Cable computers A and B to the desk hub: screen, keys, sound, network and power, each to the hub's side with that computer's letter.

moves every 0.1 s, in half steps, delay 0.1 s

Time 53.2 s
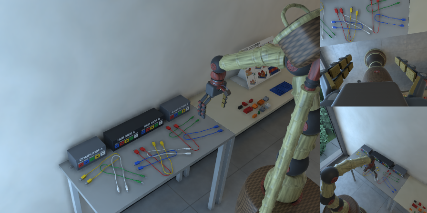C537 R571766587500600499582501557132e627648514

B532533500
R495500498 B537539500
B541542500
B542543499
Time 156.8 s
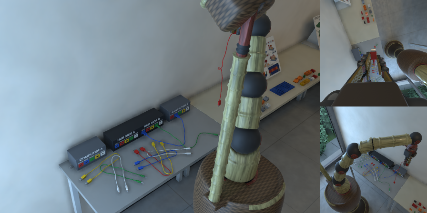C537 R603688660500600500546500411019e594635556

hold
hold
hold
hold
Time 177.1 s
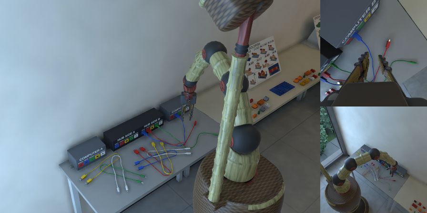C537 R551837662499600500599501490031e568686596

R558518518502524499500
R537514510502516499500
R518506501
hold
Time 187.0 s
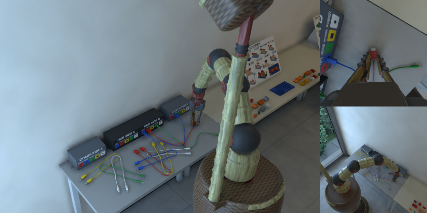C537 R564851666500600500593500463019e574698602

R489456481498472501500
R484462488500464500500
R480470489499462498500
R473476494499462498500
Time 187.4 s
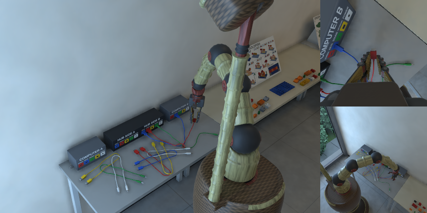C537 R562843664499600500598501480019e573690599

R469482494500462500500
R464486498500462500500
R463490501500462500500
R462496503500462500500
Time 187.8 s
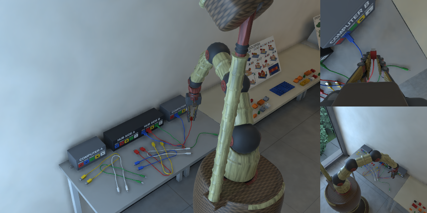C537 R556839663500600500600500507019e570688597

R459498505500462500500
R457498506500462500500
R457498506500462500500
R457498506501462502500
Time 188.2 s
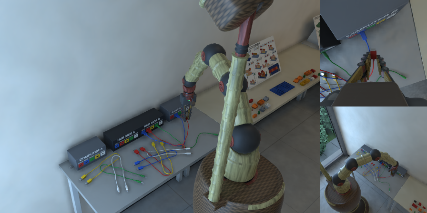C537 R548839665500600500594500533019e565690597

R459502507501462502500
R459510507500466500500
R460514509502470499500
R465520511502480499500
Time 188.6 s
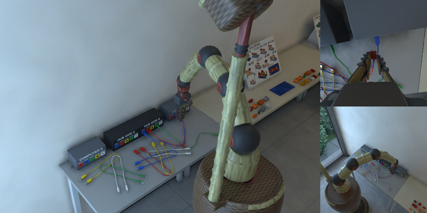C537 R539841667500600499583500556019e561694598

R475524509501488502500
R487516506
hold
hold
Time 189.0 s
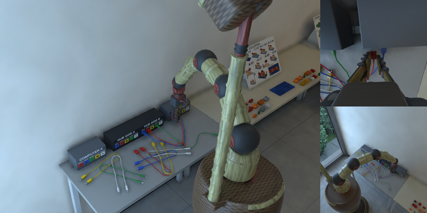C537 R534845669500600499577501564019e557699599

hold
hold
hold
R498498501
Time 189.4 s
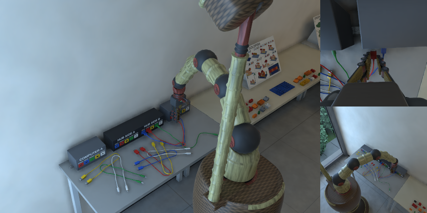C537 R534845669499600500577501564019e558699599

R495498504500498500500
R492496506
R489496509
R488494512502500499500
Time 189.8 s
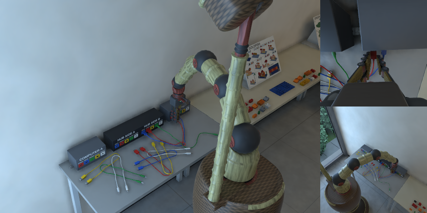C537 R533846670499600499576501565019e557700600

R489496514
R484494518
R478494525
R480494524
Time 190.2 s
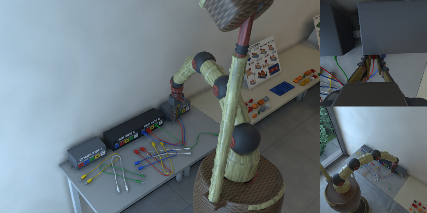C537 R532846672501600499576500565019e556703601

R486494517
R492494508
R498496501
R503496497
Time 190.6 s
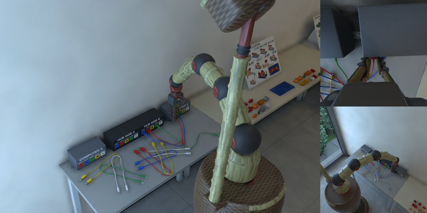C537 R531846672501600498576501565019e555705601

R504496494
hold
hold
hold
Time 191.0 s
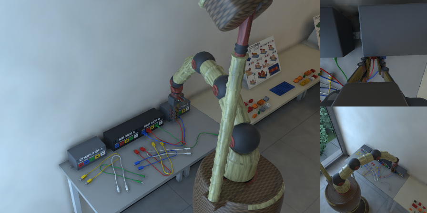C537 R531846672500600500576500565019e556702600

hold
R502494495500502500510
R502494495500502500507
hold
hold
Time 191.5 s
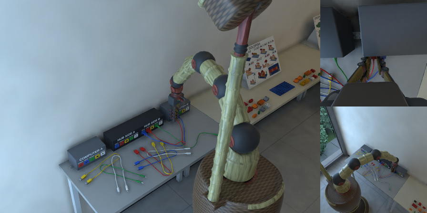C537 R531846672500600500576500565019e556702600

hold
hold
R501488497500502500500
R501470497500506500500
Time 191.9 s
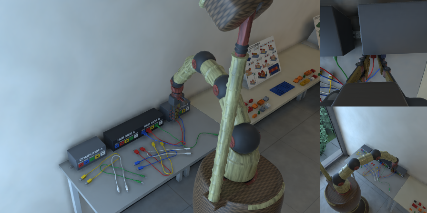C537 R532845672500600500576500564026e556701600

R504450498500514500500
R508442494500526500500
R514440492500534500500
R516440491500538500500
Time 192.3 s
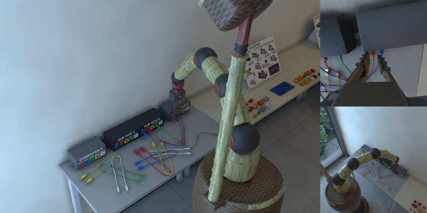C537 R533837671500600500584500554026e557696598

R514440492500540500500
R514442492500540500500
R514442492500540500500
R518444490500540500500
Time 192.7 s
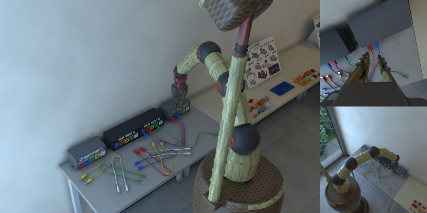C537 R536825670500600500596500529026e560686595

R520450487498540501500
R528460483498540501500
R536470482500540500500
R543482479499538498500
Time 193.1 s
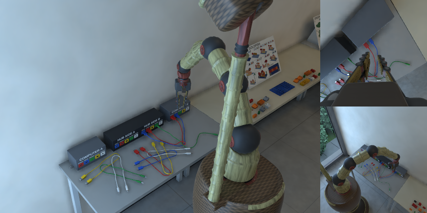C537 R540817668499600500600501502026e563679591

R549490476499538498500
R552494473500540500500
R553496472500540500500
R553496472500540500500
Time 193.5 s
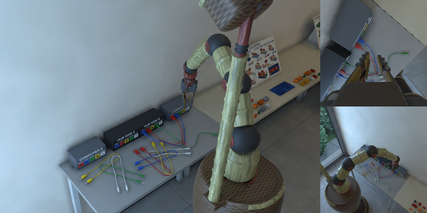C537 R550815664500600500597500474026e568674589

R553496472500540500500
R553498472500540500500
R552496473500538500500
R552496475500538500500
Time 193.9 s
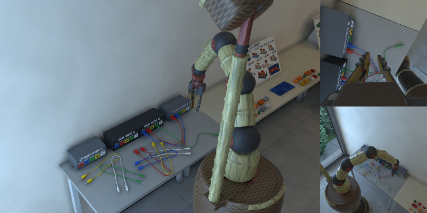C537 R561815659500600501586501449026e574670587

R553496472500540500500
R553496472500540500500
R553496472499540498500
R552496475499538498500
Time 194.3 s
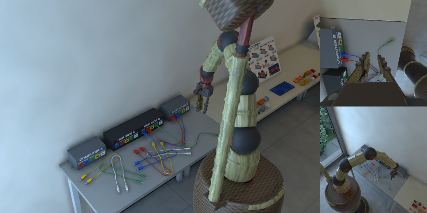C537 R572815654499600501568501427026e579667584

R552500473500538500500
R550500474500540500500
R548504475500540500500
R541510480500540500500
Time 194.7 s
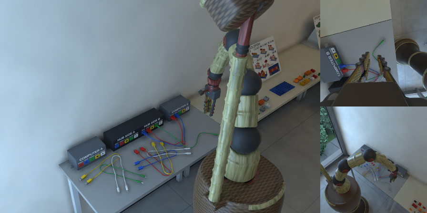C537 R582816649500600500546500411026e585665582

R533520481500540500500
R526528484500540500500
R519538488500538500500
R514544492500538500500
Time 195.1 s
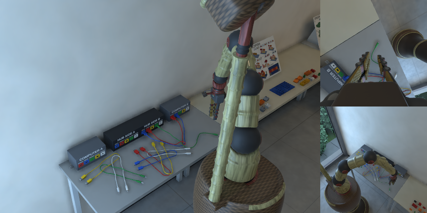C537 R588821646499600500520500402026e589666583

R510550493500540500500
R507552495500540500500
R506554493500538500500
R505550496502536499500
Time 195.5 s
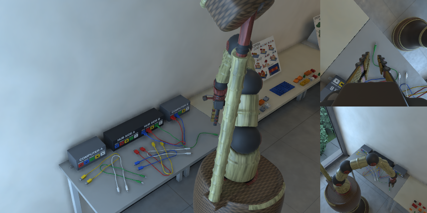C537 R590832645499600499492499400026e590673588

R504544494502532499500
R504534494502526499500
R502520495500518500500
R501506497
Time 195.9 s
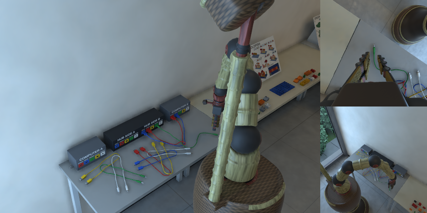C537 R591840645500600500472500404026e591679591

hold
hold
R501514497502500499495
R500530496
R500544496500502500500
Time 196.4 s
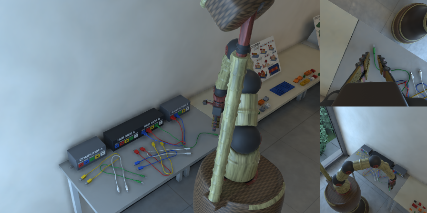C537 R592842645500600500470500405026e591681592

R499542498
R499536498
R498524496
R499510498
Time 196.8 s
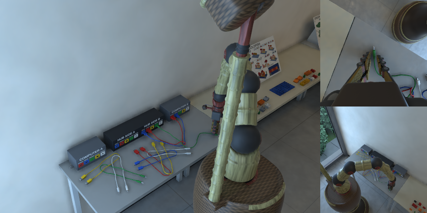C537 R592851645500600499469499405021e591688596

hold
R499498498502500499490
R499498498502500499479
hold
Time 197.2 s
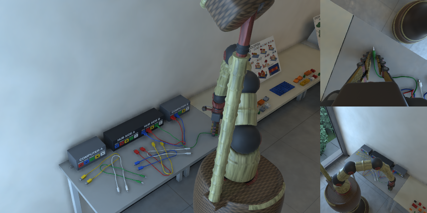C537 R591853644500600500469500405018e591690596

Re502502514
hold
hold
hold
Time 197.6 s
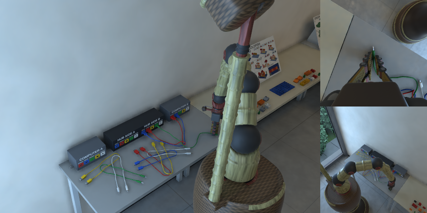C537 R591853645500600500469500405009e591689597

hold
R497476497500496500500
R494458496500490500500
R494450496500478500500
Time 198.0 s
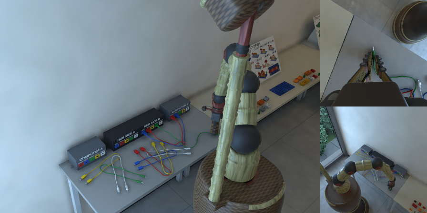C537 R591851645500600501470501405009e591688597

R497460488498468501500
R496466491500462500500
R493468494500460500500
R488476499499460498500
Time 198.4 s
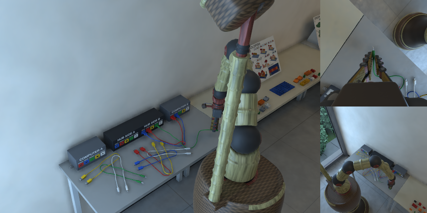C537 R590843644500600501492501400009e590682593

R486480504499460498500
R482486508500460500500
R481488511500458500500
R480492513500460500500
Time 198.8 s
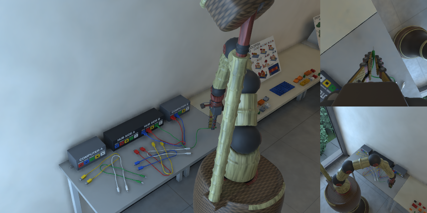C537 R587840645500600500520500402009e588679592

R479492516500460500500
R475494518500460500500
R476496519500460500500
R476498519500460500500
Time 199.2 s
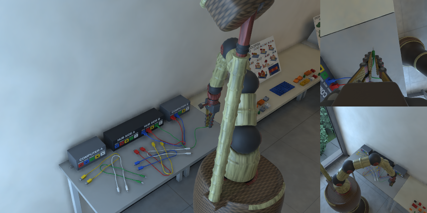C537 R583839649500600500547500412009e586680593

R476498519500460500500
R474496520501460502500
R473496518500460500500
R473496518500460500500
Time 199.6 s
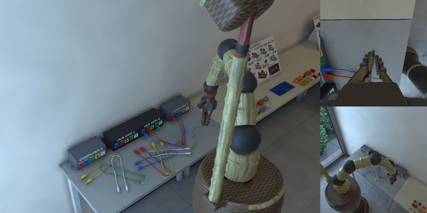C537 R578840653500600500570500428009e583682594

R474496520502458499500
R474498520501458502500
R474498520500460500500
R474496520500460500500
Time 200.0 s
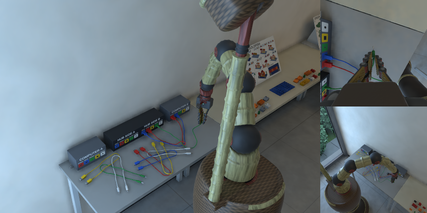C537 R573840658500600500587500451009e580684596

R474496520502460499500
R476498519502460499500
R476496519502460499500
R474496520500460500500
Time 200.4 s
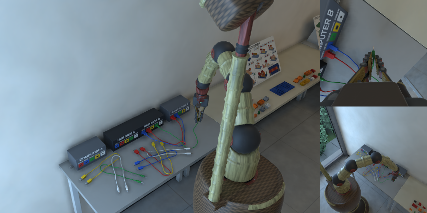C537 R568840662500600500597500477009e577687597

R473498518500460500500
R474498520500460500500
R475496522501460502500
R476496519500460500500
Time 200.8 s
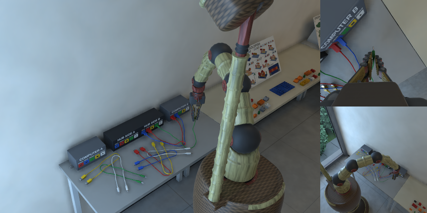C537 R562840667500600500600500505009e574690599

R476496519500460500500
R474496520502458499500
R474498520503458501500
R472498521502460499500
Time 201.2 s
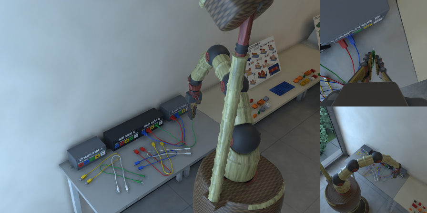C537 R557840671500600500594500533009e571693600

R473502518500462500500
R472506521500464500500
R474512520500466500500
R476520519500476500500
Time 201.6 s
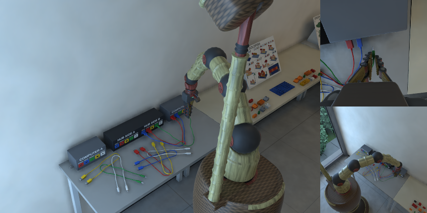C537 R552842676500600500582500557009e568697602

R480524513503486501500
R488516507503494501500
hold
hold
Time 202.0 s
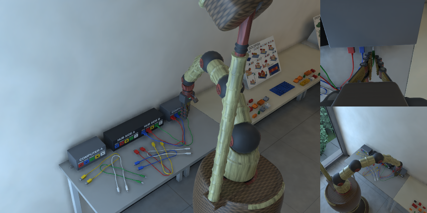C537 R548846679500600500576500565009e566703604

hold
hold
R496496502
R493496503
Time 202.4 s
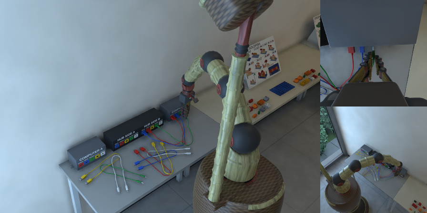C537 R549846679500600500576500564009e566703604

R490496507
R489496509
R485494515500500500500
R480494520
